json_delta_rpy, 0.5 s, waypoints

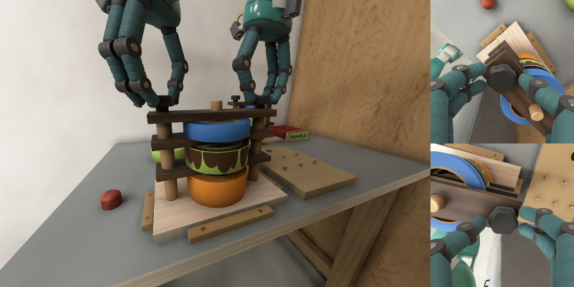R 401 -226 1013, 0 0 -100, 21 -98 0, 39, tips 0 -28 145, 12 28 147, -12 27 147. L 416 -57 1014, 0 1 -100, 69 -73 0, 38, tips 0 28 145, 12 -27 147, -12 -27 146. Base. Head -25 18. Camera 188 -39 1011, 86 -39 -32, -42 -91 0

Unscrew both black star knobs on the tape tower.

{"right": {"position": {"x": 1.1, "y": -0.3, "z": -0.6}, "rotation": {"roll": -0.1, "pitch": 0.0, "yaw": -66.6}, "thumb": {"thumb_x": 0.0, "thumb_y": -0.1, "thumb_z": 0.0}, "index": {"index_x": 0.0, "index_y": 0.3, "index_z": -0.1}, "middle": {"middle_x": 0.0, "middle_y": 0.1, "middle_z": -0.1}}, "left": {"position": {"x": -2.3, "y": -0.3, "z": -0.2}, "rotation": {"roll": -0.4, "pitch": 0.4, "yaw": -66.4}, "thumb": {"thumb_x": 0.0, "thumb_y": 0.1, "thumb_z": -0.1}, "index": {"index_x": 0.0, "index_y": -0.1, "index_z": -0.1}, "middle": {"middle_x": 0.0, "middle_y": -0.1, "middle_z": -0.1}}}
